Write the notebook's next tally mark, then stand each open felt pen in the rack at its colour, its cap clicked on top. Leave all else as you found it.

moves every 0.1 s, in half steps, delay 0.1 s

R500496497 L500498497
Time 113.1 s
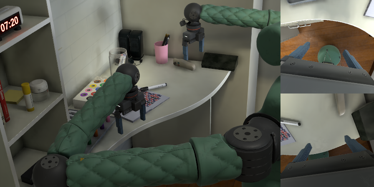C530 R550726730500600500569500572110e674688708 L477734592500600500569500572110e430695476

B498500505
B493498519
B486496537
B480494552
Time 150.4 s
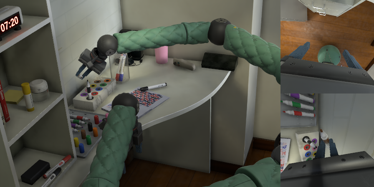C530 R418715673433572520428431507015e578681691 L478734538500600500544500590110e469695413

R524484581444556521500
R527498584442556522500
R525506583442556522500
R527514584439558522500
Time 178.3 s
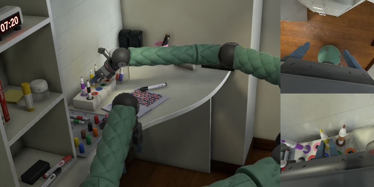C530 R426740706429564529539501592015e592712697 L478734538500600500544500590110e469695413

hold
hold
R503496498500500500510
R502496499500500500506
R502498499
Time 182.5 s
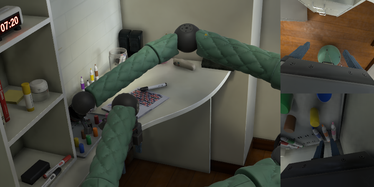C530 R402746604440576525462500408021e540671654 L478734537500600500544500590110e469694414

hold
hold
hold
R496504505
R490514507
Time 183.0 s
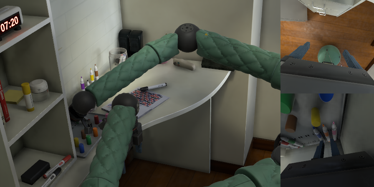C530 R402746605440576525462500408021e540671655 L478734538500600500544500590110e469694414

R481528511
R474536512
R473534514
R478528511
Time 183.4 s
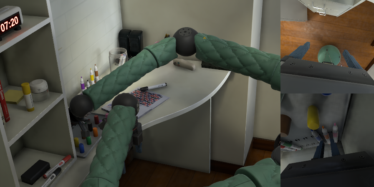C530 R398752607441577525462500408021e538675653 L478734538500600500544500590110e469694414

R486516508
R494508505
R500502503
hold
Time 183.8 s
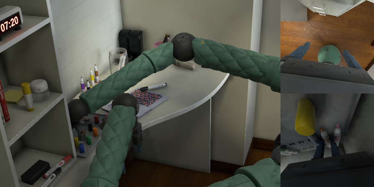C530 R394756608440576525462500408021e536679651 L478734538500600500544500590110e469694414

hold
R503496500500500500479
hold
hold
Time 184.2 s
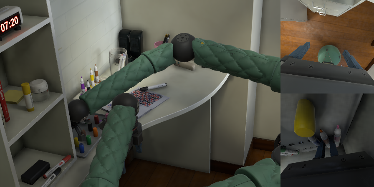C530 R394757608441577525462500408015e536679651 L478734538500600500544500590110e469694414

hold
R503494500
R503486500
R502472503497502502500e494498492
R507444513489514505500
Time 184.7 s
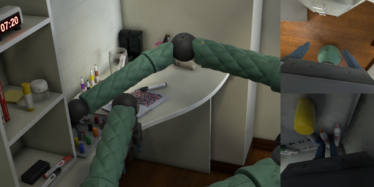C530 R394755608440576525462500408015e536679651 L478734538500600500544500590110e469694414

R514420522480526510500
R523402542467542516500
R530400562458552521500e538486546
R537406582453558524500
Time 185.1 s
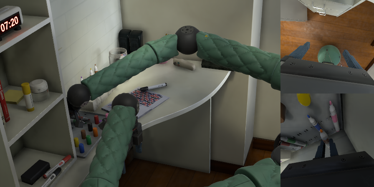C530 R397739615439575525443481420015e541673656 L478734537500600500544500590110e469694414

R541418591453558524500
R546426600453560524500
R548432604450560524500e558512559
R549440605450558524500e558516557
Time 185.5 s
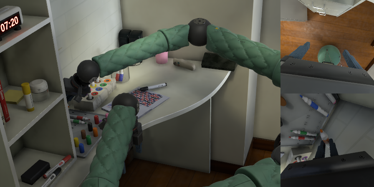C530 R405723633437573526424448461015e553671670 L478734538500600500544500590110e469694414

R550444607452556525500e560520555
R552452613452558525500e560526553
R551456611452556525500e560528548
R552462616449556525500e560530545
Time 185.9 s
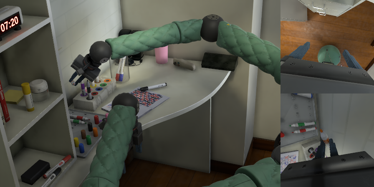C530 R415713655435571526429431513015e568673683 L478734538500600500544500590110e469694413

R553464617449556525500
R555474616450556526500
R555480616450556526500e557536535
R557490619447556526500e562542534
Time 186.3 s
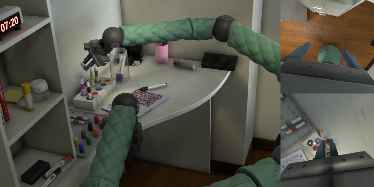C530 R426707680433569527458434562015e583678693 L478734538500600500544500590110e469694413

R553500614447552526500e553542528
R553518614447554526500e556546526
R551538608448554528500
R543560593447554526500
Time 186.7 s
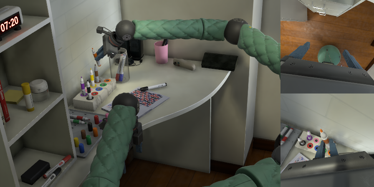C530 R436709703431567528498460592015e598686701 L478734538500600500544500590110e469695413

R533578573449550525500
R521582546458542521500
R513574525470530517500e510548500
R505550506483516510500
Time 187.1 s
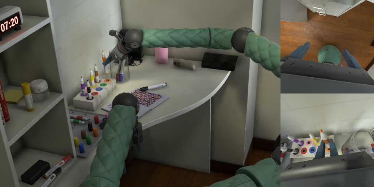C530 R442725717430565529533494594015e607698704 L478734538500600500544500590110e469695413

R504526499494508505500
hold
R500500497500500500500
hold
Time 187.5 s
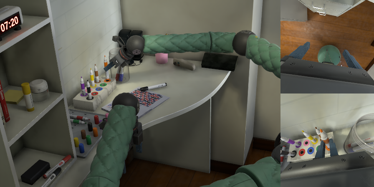C530 R443731718429564529538500592015e609702704 L478734538500600500544500590110e469694413

hold
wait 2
R502494496
R500494493
hold
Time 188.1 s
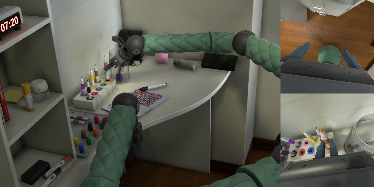C530 R443731717429564529538500593015e609702704 L478734538500600500544500590110e469694413

hold
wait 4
R502498499
R502504499
R502508499499502498500
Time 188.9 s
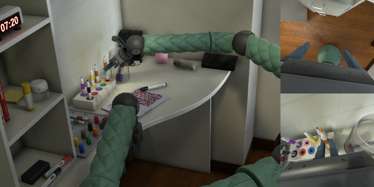C530 R442731717429564529538500593015e608702704 L478734538500600500544500590110e469694413

R502508499
R500508497500500500500
R502508496
R502508496
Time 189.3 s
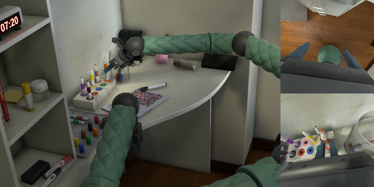C530 R442733717430565529538500592015e608703704 L478734538500600500544500590110e469694413

R502506499
R502508499
R500508497
R500508497
